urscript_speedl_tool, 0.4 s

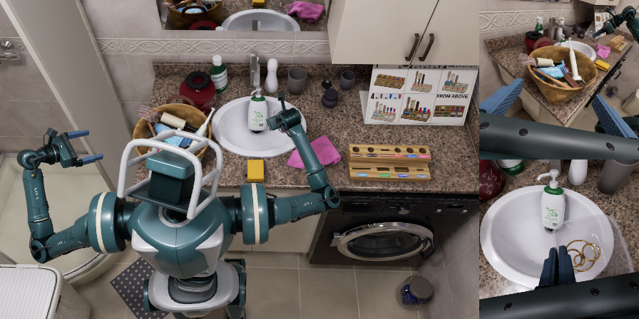R 122 1300 1020, -15 79 59, 92 -11 38, 2. L -540 1194 835, 76 38 53, 56 4 -83, 110. Base. Camera 2327, -2 84 54, 100 2 0

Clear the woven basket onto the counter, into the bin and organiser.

speedl(in_tool([-0.065, 0.217, 0.047, -0.30, -0.05, 0.41]), a=5) # right
rq_move(247) # right
speedl(in_tool([0.000, 0.000, 0.000, 0.00, 0.00, 0.00]), a=5) # left
rq_move(0) # left
set_base([0.000, 0.000, 0.000])
